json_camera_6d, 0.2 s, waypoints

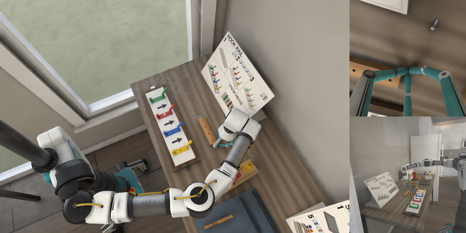R 228 143 1198, -7 46 89, 15 88 -44, 5, tips 0 -8 199, 8 5 200, -8 5 200. Base. Camera 1176, -9 -42 -90
{"arm": {"position": [0.228, 0.143, 1.198], "rotation": [0.987, -0.100, 0.126, 0.146, 0.884, -0.444], "gripper": 0.005, "thumb": [0.000, -0.008, 0.199], "index": [0.008, 0.005, 0.200], "middle": [-0.008, 0.005, 0.200]}, "base": [0.000, 0.000, 0.000]}

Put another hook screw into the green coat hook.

{"arm": {"position": [0.229, 0.143, 1.196], "rotation": [0.987, -0.100, 0.125, 0.146, 0.884, -0.444], "gripper": 0.001, "thumb": [0.000, -0.001, 0.198], "index": [0.000, 0.000, 0.197], "middle": [-0.004, 0.002, 0.198]}, "base": [0.000, 0.000, 0.000]}
